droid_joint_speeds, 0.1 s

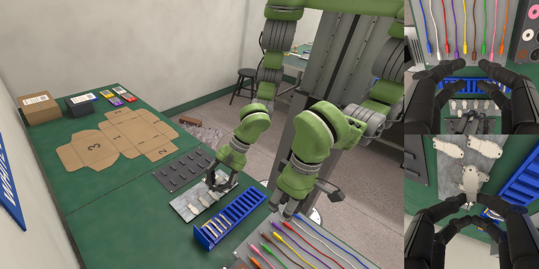R joints -28 -8 45 84 121 121 49, 541 -42 86, 46 -10 -88, -30 92 -26, 9, tips 19 -12 146, 18 13 146, -18 5 143, -18 -7 143. L joints -3 -13 93 37 110 160 -67, 505 174 164, 0 0 -100, 100 0 0, 17, tips 18 17 146, 18 -17 147, -18 -17 146, -18 17 146. Torso joints 659. Base. Camera 897 277 636, -55 -60 -59, -75 66 2

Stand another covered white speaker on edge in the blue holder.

[-0.25, -0.51, -0.21, 0.52, 0.57, -1.47, -0.47, 1.00, 0.000, 0.000, 0.000, 0.000, 0.000, 0.000, 0.000, 0.000, 0.000, 0.000, 0.000, 0.000, 0.00, 0.00, -0.04, 0.03, 0.02, -0.02, 0.02, 0.86, 0.000, 0.000, 0.000, 0.000, 0.000, 0.000, 0.000, 0.000, 0.000, 0.000, 0.000, 0.000, 0.008, 0.000, 0.000, 0.00]
